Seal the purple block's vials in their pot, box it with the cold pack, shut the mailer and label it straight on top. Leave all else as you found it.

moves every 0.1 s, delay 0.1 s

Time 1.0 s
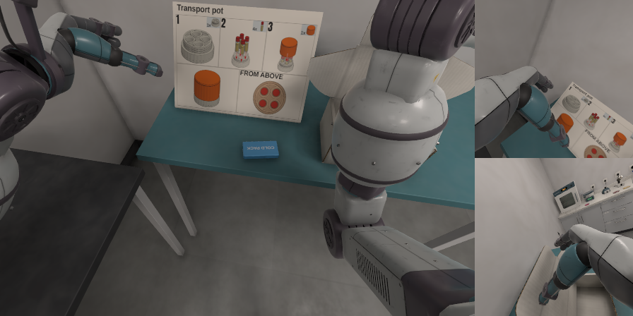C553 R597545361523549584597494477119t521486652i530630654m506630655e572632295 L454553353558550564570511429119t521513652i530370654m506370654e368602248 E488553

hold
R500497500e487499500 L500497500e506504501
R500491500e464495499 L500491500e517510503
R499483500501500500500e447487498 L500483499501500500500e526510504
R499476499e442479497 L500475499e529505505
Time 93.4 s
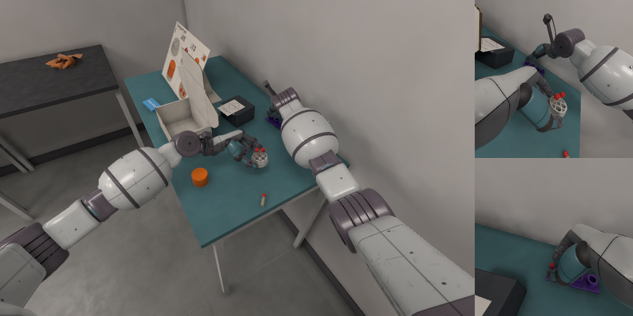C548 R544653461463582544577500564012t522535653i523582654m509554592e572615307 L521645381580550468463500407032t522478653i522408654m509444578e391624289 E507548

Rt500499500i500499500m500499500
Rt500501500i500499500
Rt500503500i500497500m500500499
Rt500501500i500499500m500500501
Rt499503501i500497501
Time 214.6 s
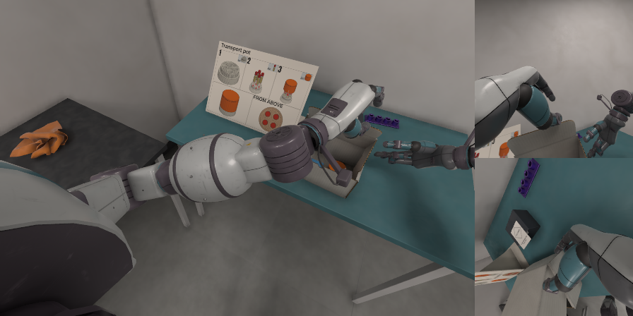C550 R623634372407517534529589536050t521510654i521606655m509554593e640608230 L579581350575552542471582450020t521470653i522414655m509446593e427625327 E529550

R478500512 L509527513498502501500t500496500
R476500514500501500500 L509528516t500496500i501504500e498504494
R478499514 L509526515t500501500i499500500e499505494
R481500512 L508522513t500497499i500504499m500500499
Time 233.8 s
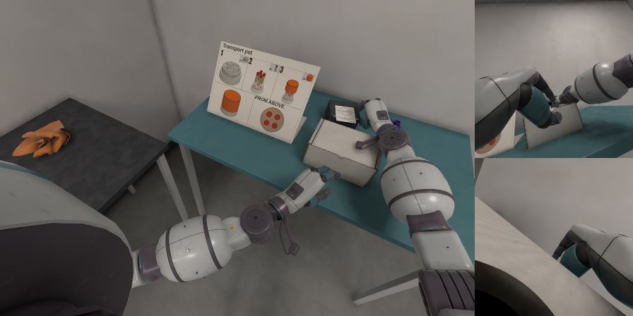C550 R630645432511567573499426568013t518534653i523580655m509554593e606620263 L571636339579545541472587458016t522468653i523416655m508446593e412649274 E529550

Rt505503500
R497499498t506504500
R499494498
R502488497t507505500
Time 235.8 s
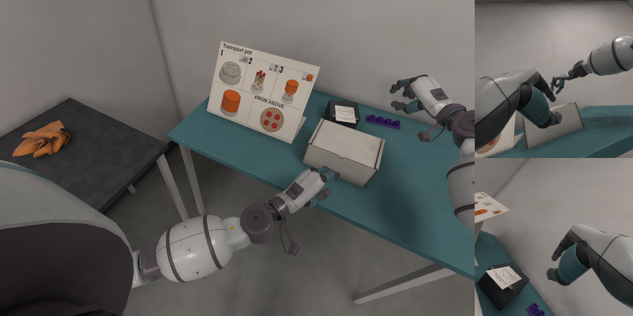C550 R638611413492566574482426564010t522536653i523580655m509554593e625615249 L571637339579545541472587458016t522468653i523416655m508446593e412649274 E529550

hold
hold
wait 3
L505494508496499503500t499503500i499497500e497488538
L510490516492498507500t500507500i499493500e498477569
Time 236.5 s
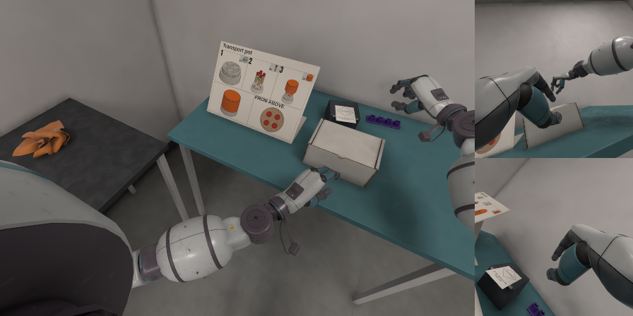C550 R638612413492566574482426564010t522536653i523580655m509554593e625615249 L572637339579545541472586458016t522468653i523416655m508446593e412648278 E529550

L513488524489498510500t500509500i499490500e504471579
R500503502 L515493527486498513500t500511500i499489500e514475566
L518491530485498514500t500511500i499489500e525480557
L520490530484498515500t500511500i499489500e533484548
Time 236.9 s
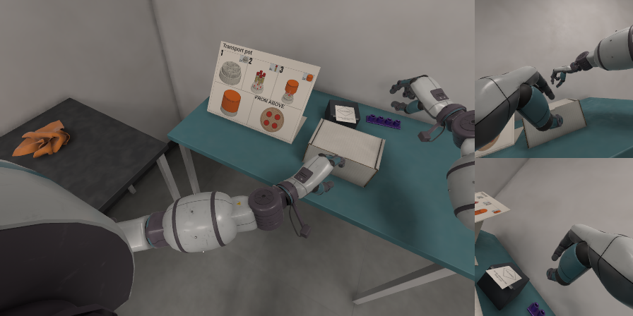C551 R638612413492567574482426565010t522536653i523580655m509554593e625615248 L576634348572559536465576446031t521477653i522406655m508446593e414640300 E529550

L522491535482497516500t500511500i500489500e543487542
L527490543479496518500t500511500i500490500e559489539
L531491549477496521500t500510500i500491500e576490533
L533492550475496522500e585485532
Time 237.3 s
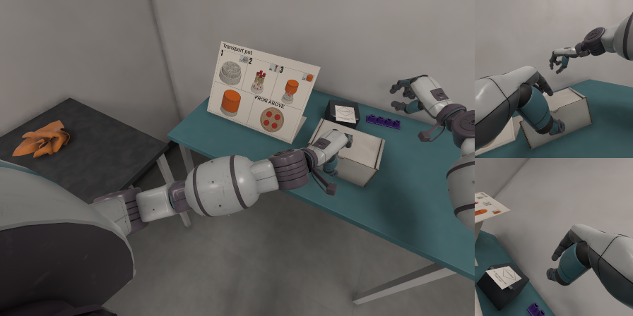C550 R638611414492566574482426564010t522536653i523580655m509554593e625615249 L584631362556580522454552428052t521491654i521392655m508446593e432635318 E529550

L534492549475496522500
L528493542479496519500
L521493533485497515500
L511496518491498509500
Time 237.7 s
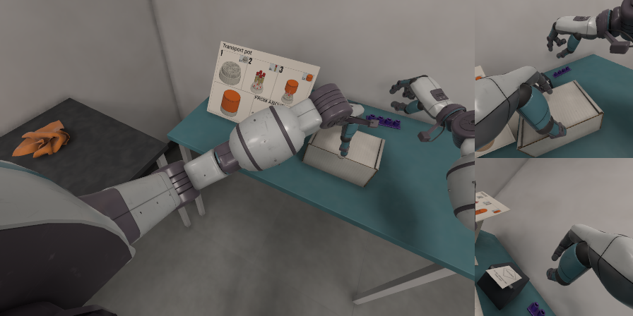C550 R638612413492566574482426564010t522536653i523580655m509554593e624615249 L597629382527596491449507414061t521497653i521387655m508446593e468622334 E529550

L504497507
hold
L499500500
hold
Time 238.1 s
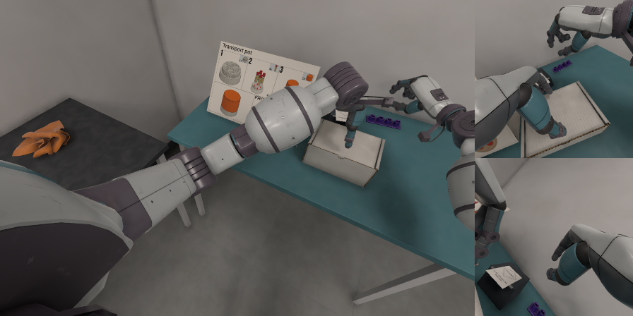C550 R638612413492566574482426565010t522536653i523580655m509554593e625615249 L599628385522597486449499414061t521497653i521387655m508446593e472619336 E529550

hold
hold
L500501501
hold
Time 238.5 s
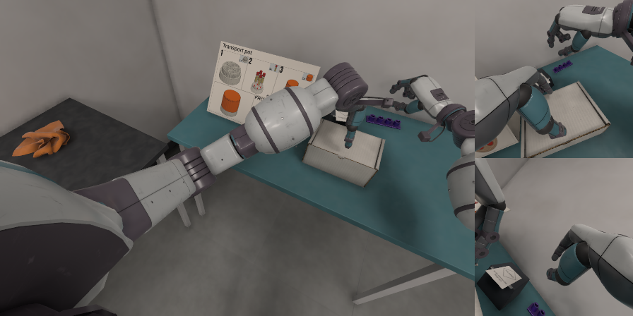C550 R638612413492566574482426564010t522536653i523580655m509554593e625615249 L599628385522597487450500414061t521497653i521387655m508446593e471619336 E529550

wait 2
Lt500503500i500495499m500499503
Lt500516498i502481494m499491521
Lt500531491i505469487m498457544
Lt501539481i508464480m498416539
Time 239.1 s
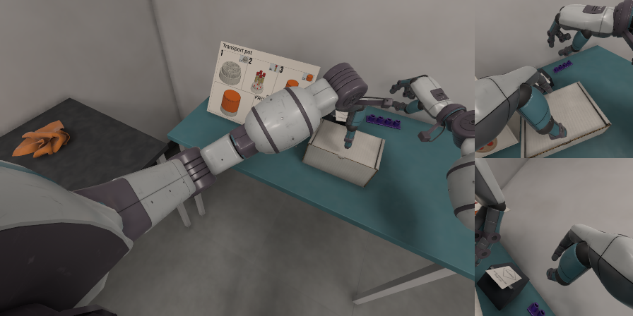C550 R638612413492566574482426564010t522536653i523580655m509554593e625615249 L599628385522597487450500414070t521503653i522380653m508444600e471619336 E529550

Lt502529482i506476485m499409515
Lt499517485i504484488m499438494
Lt499508491
Lt499502496m500491496
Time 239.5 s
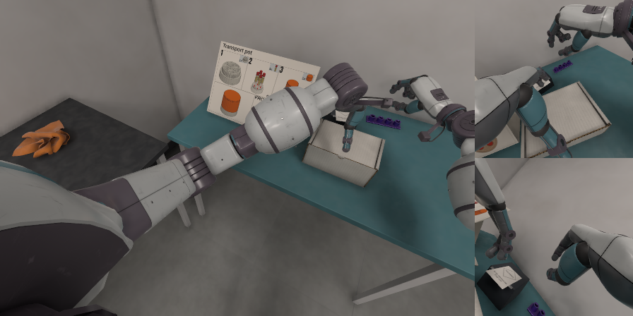C550 R638612413492566574482426564010t522536653i523580655m509554593e625615249 L599628385522597487450500414119t522542634i529344634m506348636e471619336 E529550

hold
L502507501m500498499
L504516503
L504524503
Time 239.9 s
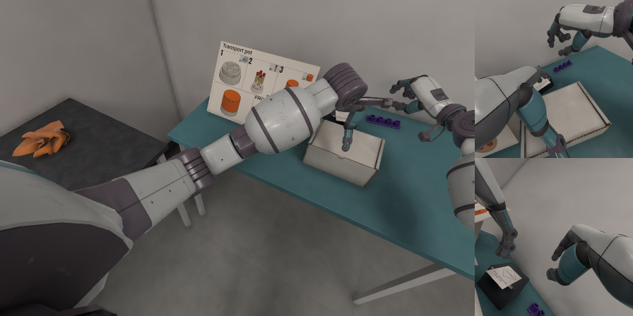C550 R638612414492566574482426564010t522536653i523580655m509554593e625615249 L599630386522597487450500414119t521545630i530340630m506340632e472620335 E529550

L503524503
L502523501
L501521500
L500521500
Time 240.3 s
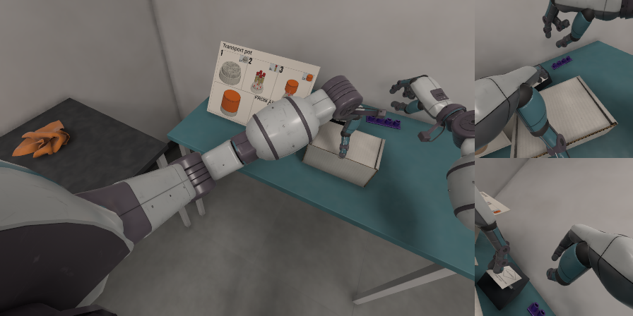C550 R638612413492566574482426564010t522536653i523580655m509554593e625615249 L600638387522597486449499414119t521544630i530340630m506339632e471622333 E529550

L499519500
L500513500
hold
L500502500
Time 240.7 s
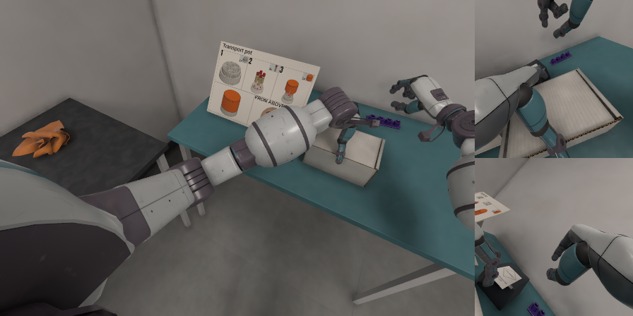C550 R638612413492566574482426565010t522536653i523580655m509554593e625615249 L600645387522597487450500414119t522545630i530340630m506339632e471625331 E529550

hold
hold
Lt499497502i500503502m500503502
Lt500493505i500506506m500506506
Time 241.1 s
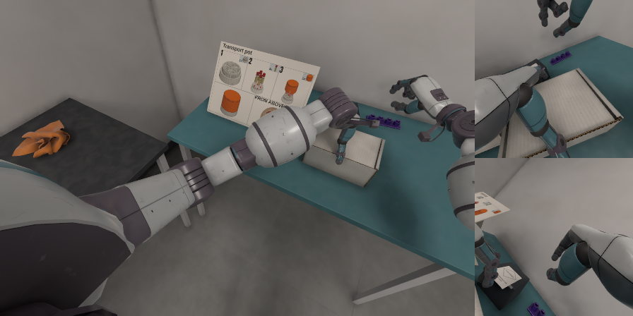C550 R638612414492566574482426564010t522536653i523580655m509554593e625615249 L600646387522597486450499414119t522545630i530340630m506340632e471625331 E529550

Lt499490510i500509509m500509509
Lt499488511i500510510m500511510
Lt499489509i500511509m500511509
Lt499494504i500511508m500511508
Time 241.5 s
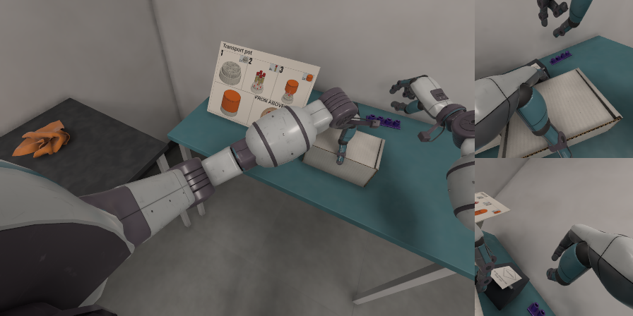C550 R638612414492566574482426564010t522536653i523580655m509554593e625615249 L600646387522597486450499414119t523537638i530351641m506351642e471625331 E529550

Lt499501497i500509506m500511507
Lt498499499i500503501m500500499
Lt498495502i500503500m500497497
hold
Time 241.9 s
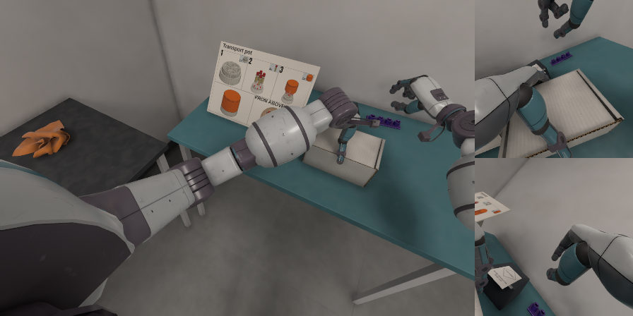C550 R638612414492566574482426565010t522536653i523580655m509554593e625615249 L600645387522597487450500413119t523538637i530356644m506357646e471625331 E529550

L497502498t498492506i499503502m500501501
L490502494m500503501
L482502490t498496503i499505503e478506497
L477502486t499499500
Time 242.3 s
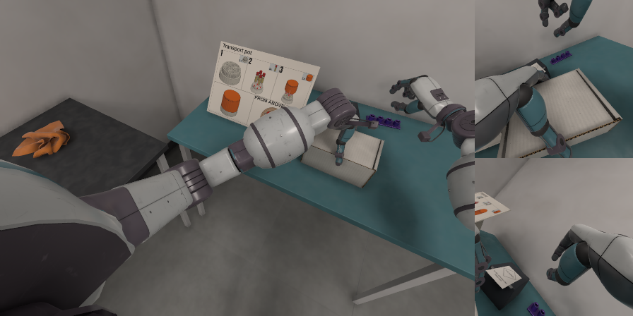C550 R638612413492566574482426564010t522536653i523580655m509554593e624615249 L598645385522597487450500414119t522533641i530354644m506357646e469625331 E529550

L475501485t499498501i499507503
L475501484
L476501486
L478501487t498497501i500508503m500503501
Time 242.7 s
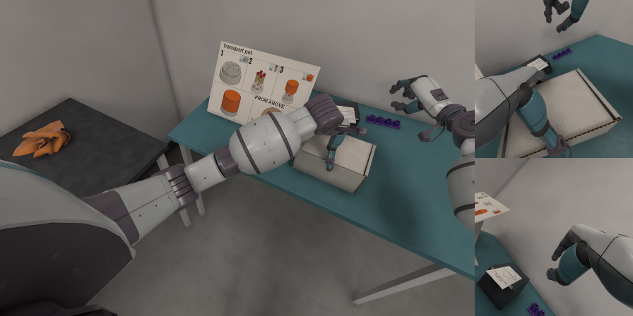C550 R638612414492566574482426564010t522536653i523580655m509554593e625615249 L587645379523597487450500413119t523532642i530355644m506357646e457629328 E529550

L482501489
L489501493t498496502i500509504m500504502
L496501497
Lt498495502i499510504m500505501
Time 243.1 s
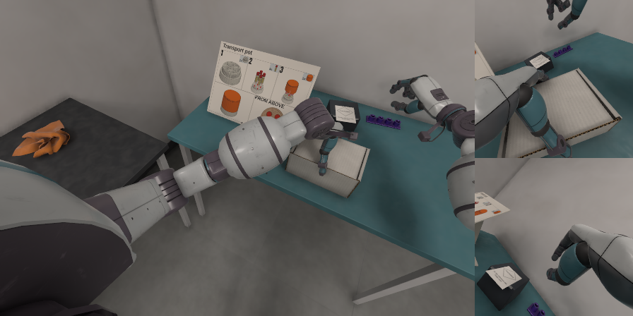C550 R638612414492566574482426564010t522536653i523580655m509554593e625615249 L583645376522597487450500414119t523531642i530355644m506357646e453630327 E529550

hold
hold
hold
R494503506496505505500i500499500 Lt498494503i500509504
R488506512493510510500t500503500i501496500e500497506 Lt499498501i500504502m500502501
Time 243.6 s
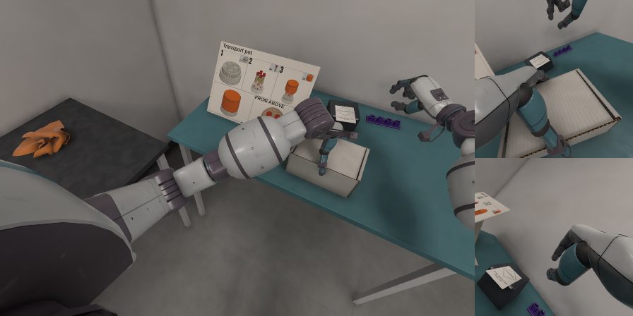C550 R638612414492568573485427566010t522536653i523580655m509554593e625615249 L583645376522597486450499414119t523530643i530356644m505357646e452630327 E529550

R483506517491513513500t500504500i501495500e490502512 Lt500500499i500500501m500499500
R482507518491513514500i501495500e477511519 Lt499501499i500500499
R481505519490514514500t500503500i500495500 Lt500502499i500501500m500500499
R480509521488517516500t500503500i500495500 Li500501499m500499498
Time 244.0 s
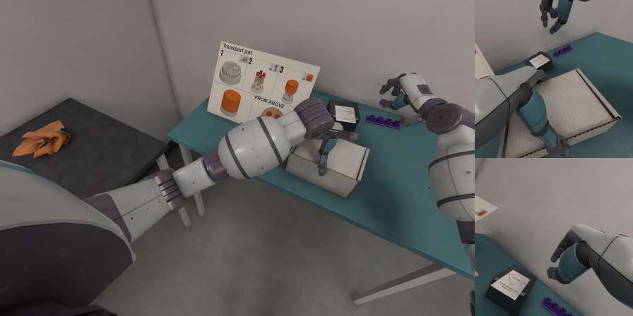C550 R632615420490574567508434575004t522540653i524575655m509554593e621615253 L582645375522597487450500414119t523531642i530353643m505355646e452630327 E529550

R479509523487519518500t500503500i501495500e455509536 L500497501t500503499i500499499m500498498
R477511524486520519500t500503500i501495500e469496534 L500487501t499506496i500495495m500493494
R478509524486520519500t500503500i501495500e483484532 L500475501t499508489i500490492m500490492
R478509524486521518500t499504500i500495500e481480535 L501466499t499506491i500491492m500490491
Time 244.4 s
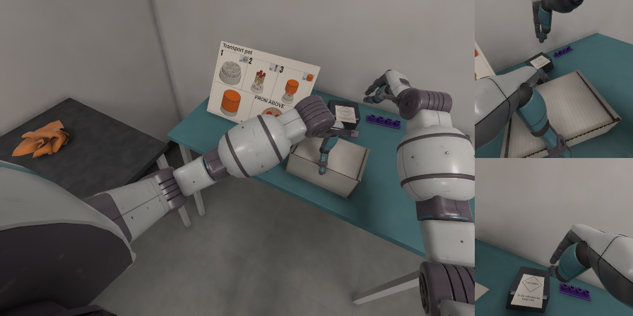C550 R623619428485582555541455579000t522543653i525569655m509554593e606619266 L583642375522597487450500414119t523537639i530351639m505351641e453630327 E529550

R478511524486520518500e472481539 L497463498500499499500t499503495i500495496m500494495
R477512524486520519500t500504500e466480542 L489460498499497497500
R478510523487518518500t500504500 L477462496497494493500
R481507519489515514500t500504500 L462469492495490489500
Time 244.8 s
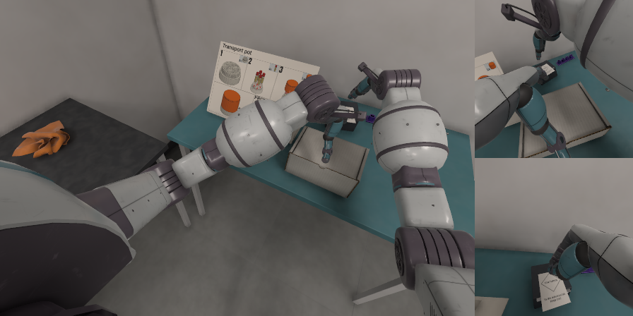C550 R614624437474586544570485570000t521547653i525566655m509554593e596611281 L580627375526596487452501412119t521541632i530343634m505343635e453626331 E529550

R487505513492511509500t500501499i500498499e487478523 L451476489494486485500e454516478
R493503505495506504500t501503499i501495499m500500497e497487511 L447481487493485484500
Rm500500496 L452484487493486485500
Rm500499496 L463489490495489489500
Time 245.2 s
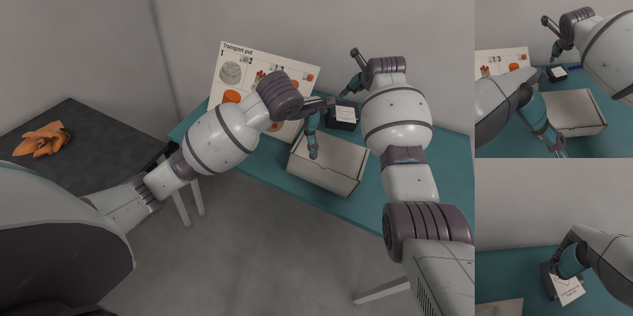C550 R609626441469587539579500561000t521548653i525565655m509554591e590603290 L560616370550586487472501404119t521541632i530344634m505343635e434634320 E529550

Rt500503499m500500496 L477494494497493493500
R501500501 L489498498498497497500
Rm500501497
hold
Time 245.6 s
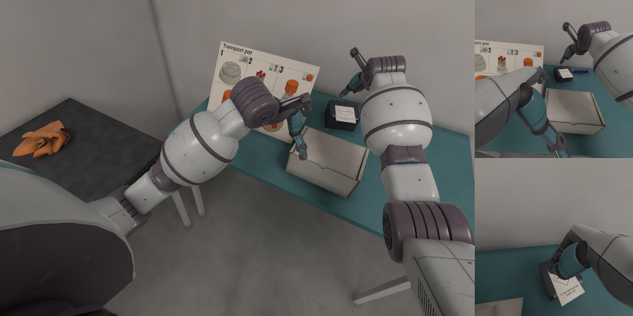C550 R609626441470587539579500561000t521548653i525565655m509554587e590603290 L554614368556582488478500402119t521541632i530344634m505343635e428636315 E529550

hold
hold
hold
Ri500497499
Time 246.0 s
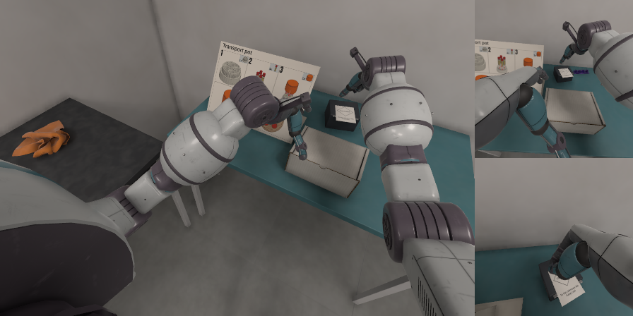C550 R609626441470587539579500561000t521548653i525565655m509555586e590602290 L554614368556582487478500402119t521541632i530344634m505343635e428636315 E529550

L500500499
hold
Rt500502499i501497499
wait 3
B507500500
B520500500
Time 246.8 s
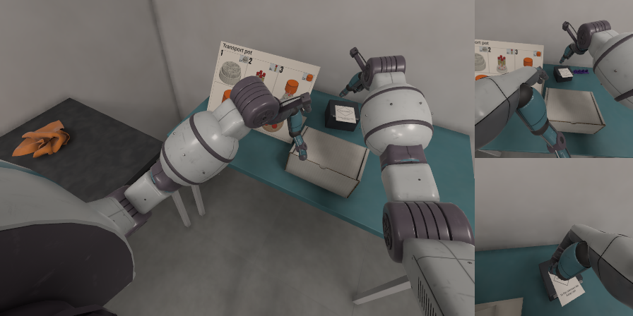C550 R609626441470587539579500561000t521548653i526565655m509555586e590602290 L554614368556582487478500402119t521541632i530344634m505343635e428636315 E529550

B537500500
B549500500
L504505507 B554500499
B548500499
